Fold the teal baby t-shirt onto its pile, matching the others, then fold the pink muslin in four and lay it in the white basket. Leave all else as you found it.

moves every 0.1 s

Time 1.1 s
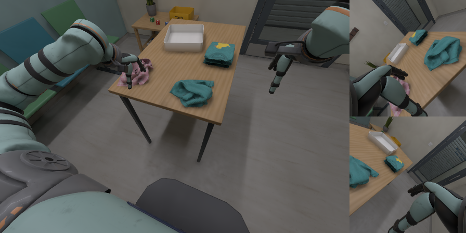C557 R563567322500600500538500592081t513490603i518589604m503590605e608510248 L459582348500600500462500408081t513510603i518411604m503410605e384559297 E523548

R500499499 L500498499
B502503500
R501498498 B508510500
B515519500
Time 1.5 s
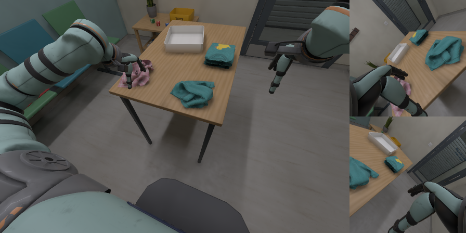C557 R563566322500600500538500592081t513490603i518589604m503590605e608510249 L458582349500600500462500408081t513510603i518411604m503410605e384559298 E523548

B522529500
B528537500
B533543500
B537548501
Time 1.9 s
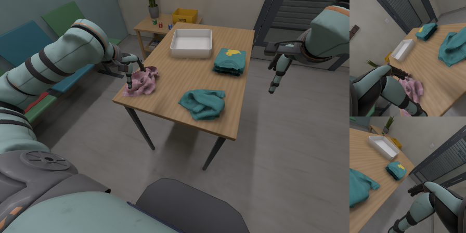C557 R563567322500600500538500592081t513490603i518589604m503590605e608510249 L458582349500600500462500408081t513510603i518411604m503410605e384559298 E523548

B539551501
B539551500
B537549500
R500499498 B534545501
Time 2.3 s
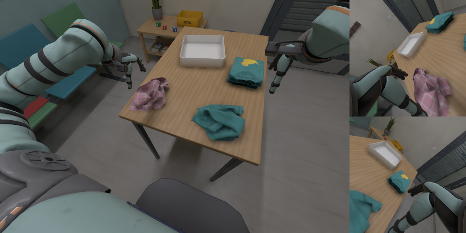C557 R564567321500600499538500592081t513490603i518589604m503590605e610510245 L459583348500600499462500408081t513510603i518411604m503410605e386559294 E523548

B530539500
L502497496 B525532500
B518523500
B510513500
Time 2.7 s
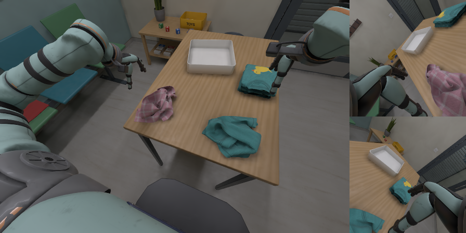C557 R564567321500600499538500592081t513490603i518589604m503590605e610510246 L459583347500600499462499408081t513510603i518411604m503410605e385558295 E523548

hold
hold
hold
hold
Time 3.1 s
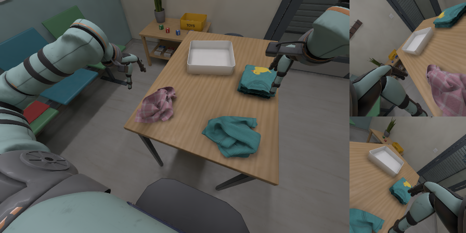C557 R563566322500600500538500592081t513490603i518589604m503590605e608510249 L459582348500600500462500408081t513510603i518411604m503410605e384559298 E523548

hold
hold
hold
hold
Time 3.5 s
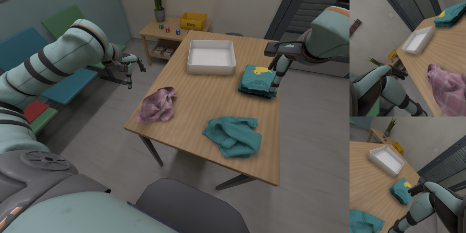C557 R563567322500600500538500592081t513490603i518589604m503590605e608510248 L459583348500600500462500408081t513510603i518411604m503410605e384559297 E523548

E499500
E486500
E459500
E431499
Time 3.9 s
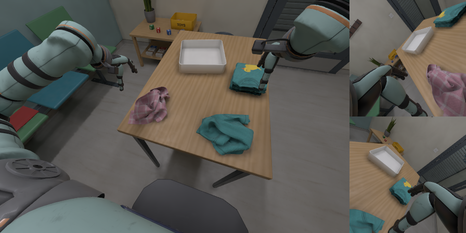C557 R555567327500600500530500596081t513490603i518589604m503590605e606510259 L448582344500600500471500404081t513510603i518411604m503410605e378559286 E517548

E418499
E427499
hold
hold
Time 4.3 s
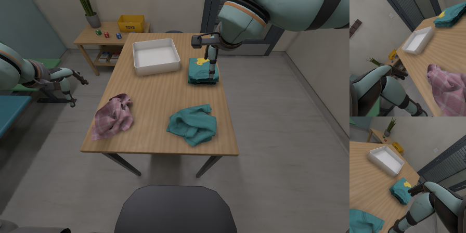C558 R525567339500600500502500600081t513490603i518589604m503590605e594510287 L418582325500600500498500400081t513510603i518411604m503410605e367559250 E501548

hold
hold
hold
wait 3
R499501498499500502500
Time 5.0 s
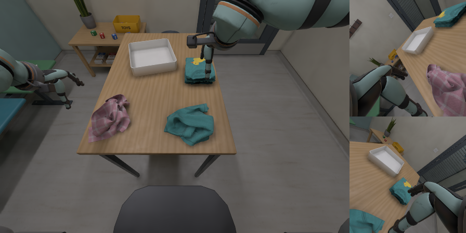C558 R524567339500600500501500600081t513490603i518589604m503590605e593510288 L417582324500600500500500400081t513510603i518411604m503410605e367559248 E500548

R495504495496502505500
R490508491492503508500
R484511488489505512500e497510507
R478514484485507517500e498513508
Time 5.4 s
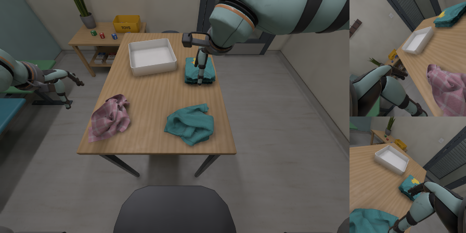C558 R517571335484598486506515599081t513490603i518589604m503590605e593513290 L417582324500600500500500400081t513510603i518411604m503410605e367559248 E500548

R473515479481509521500e498517509
R469513476476512524500e501523510
R465510474471516527500e500527511
R461504473466519530500e499531511
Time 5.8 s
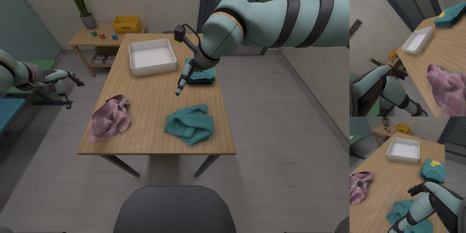C558 R501576324446574460512554583081t513490603i518589604m503590605e592521295 L417582324500600500500500400081t513510603i518411604m503410605e367559248 E500548

R459498473460523532500e501536510
R460488478455526532500e502539508
R464480486449529532500e502544506
R469474496442531532500e502549504
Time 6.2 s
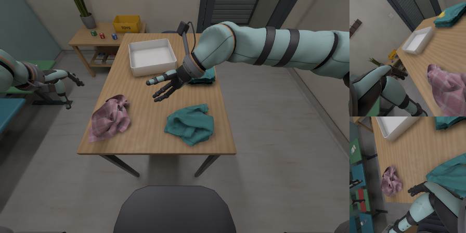C558 R484570316411517458502594533081t513490603i518589604m503590605e592538298 L417582324500600500500500400081t513510603i518411604m503410605e367559248 E500548

R478470510435532532500e502552501
R489471525429532531500e503555496
R501477539424531530500e503556492
R513489549419529530500e502557487
